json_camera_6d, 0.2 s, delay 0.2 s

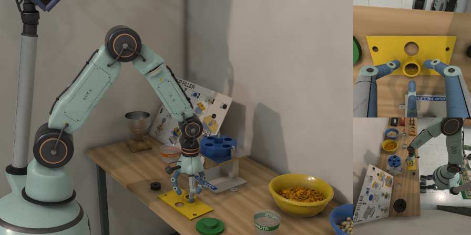R 45 262 1581, 0 94 34, -13 -34 93, 57, tips 0 -37 146, 32 18 147, -32 18 147. Base. Camera 1584, -1 -94 -34
{"arm": {"position": [0.045, 0.262, 1.581], "rotation": [-0.992, 0.042, -0.120, -0.128, -0.341, 0.931], "gripper": 0.057, "thumb": [0.000, -0.037, 0.146], "index": [0.032, 0.018, 0.147], "middle": [-0.032, 0.018, 0.147]}, "base": [0.000, 0.000, 0.000]}

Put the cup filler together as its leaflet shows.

{"arm": {"position": [0.045, 0.273, 1.585], "rotation": [-0.992, 0.044, -0.120, -0.128, -0.341, 0.931], "gripper": 0.058, "thumb": [0.000, -0.037, 0.147], "index": [0.033, 0.019, 0.146], "middle": [-0.032, 0.019, 0.147]}, "base": [0.000, 0.000, 0.000]}
